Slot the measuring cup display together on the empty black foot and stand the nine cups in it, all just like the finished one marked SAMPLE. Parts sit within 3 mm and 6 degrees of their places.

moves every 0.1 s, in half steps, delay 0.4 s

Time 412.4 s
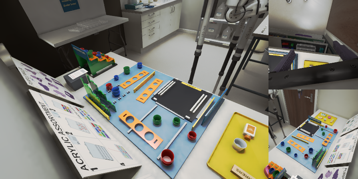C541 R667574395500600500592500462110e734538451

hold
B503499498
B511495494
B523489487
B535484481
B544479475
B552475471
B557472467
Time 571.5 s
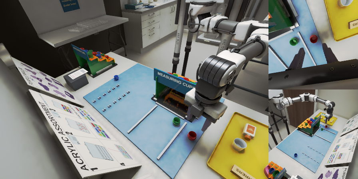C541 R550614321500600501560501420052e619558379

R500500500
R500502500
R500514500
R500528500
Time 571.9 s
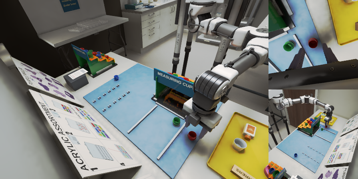C541 R550623321500600501560501420052e619563379

R500536500
R500538500
R500532500
R500522500
R500512500
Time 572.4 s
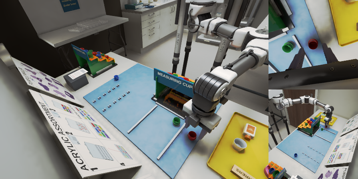C541 R550626321500600501560500420052e619565379

hold
hold
R500498500500500500473
hold
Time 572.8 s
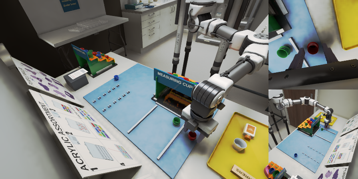C541 R550632321500600501560501420052e619568379

R500500500
hold
hold
hold
R500498500
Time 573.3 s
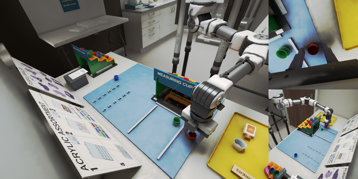C541 R550633321500600501560500420051e619569379

R500484500
R501466501
R505440503500498500500e510466502
R508426503e507456502
R505444503
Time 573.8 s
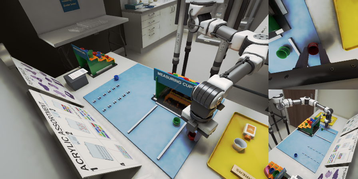C541 R550633321500600501560501420028e619569379

hold
hold
hold
R503484500
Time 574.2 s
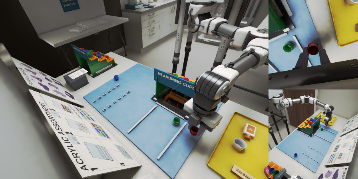C541 R551622321500600500560500420028e620563379

R508464503500498500500
R525440513500494500500
R547428525500490500500e550460523
R571430544500486500500e575460535
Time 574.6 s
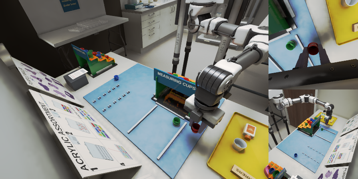C541 R552619322500600501560501420028e620561379

R587444562500480500500e591468548
R589464579501476499500e603484561
R585476593503474500500e597486566
R571486606503472500500e590488570
